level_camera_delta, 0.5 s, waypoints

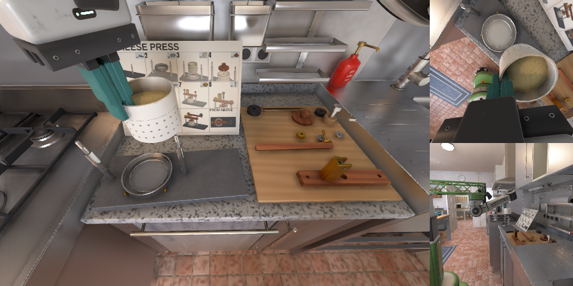R -134 132 188, 1 100 0, 53 0 85, 5. Base. Head -14 48. Camera 409, 0 74 67, 100 0 0

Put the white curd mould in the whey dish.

R436581493500475500495 B500500500
